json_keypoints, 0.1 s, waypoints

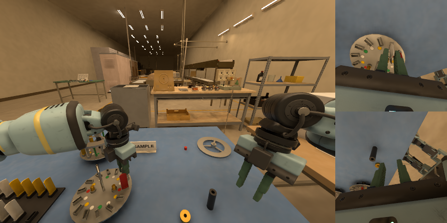R 413 -217 155, -12 24 -96, -87 -49 -1, 28. L 540 139 93, 0 0 -100, -64 -76 0, 14. Base. Camera 228 -4 433, 94 -4 -35, -5 -100 0
{"right": {"points": [428.0, -246.0, 270.2, 434.5, -205.1, 155.0, 392.3, -228.8, 154.4]}, "left": {"points": [539.3, 140.0, 213.1, 528.6, 126.3, 93.1, 550.7, 152.5, 93.1]}, "base": [0.0, 0.0, 0.000]}

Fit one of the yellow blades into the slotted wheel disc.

{"right": {"points": [428.1, -243.8, 270.8, 434.2, -204.3, 155.1, 391.8, -227.7, 155.0]}, "left": {"points": [539.4, 140.1, 214.1, 528.7, 126.3, 94.1, 550.8, 152.6, 94.0]}, "base": [0.5, 0.1, 0.000]}
